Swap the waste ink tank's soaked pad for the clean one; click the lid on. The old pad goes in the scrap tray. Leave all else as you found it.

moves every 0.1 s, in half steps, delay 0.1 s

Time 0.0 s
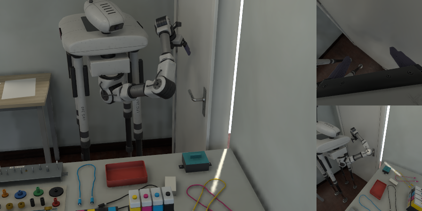C529 R528697757539583539584485448110e505702662

hold
Re482482489
Re455460473
Re436442468
Re427438470
Re423436477
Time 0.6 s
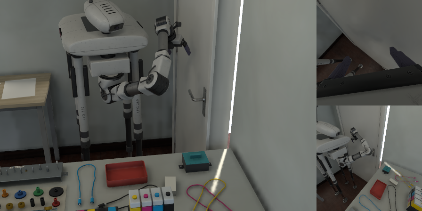C529 R528697757539584539584485448110e493692656

Re424438484
Re424438492
Re441452498
hold
hold
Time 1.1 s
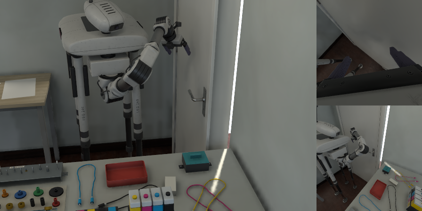C529 R528697757539584539584485448110e478679654

R499500498
R495498480e505522487
R488498456e513548470
R482498428e517574455
R479498407e496576448
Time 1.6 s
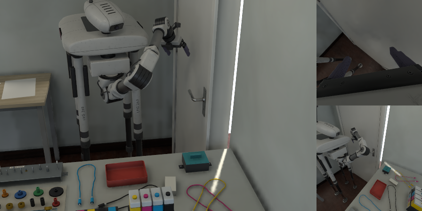C529 R526697751539583539584485448110e479684650

R480502396500502500500e467568443
R481506392500504502460e450560445
R485510391500508502460e444556450
R491516393500512502460e443556455
R495522392500514502500e441556461
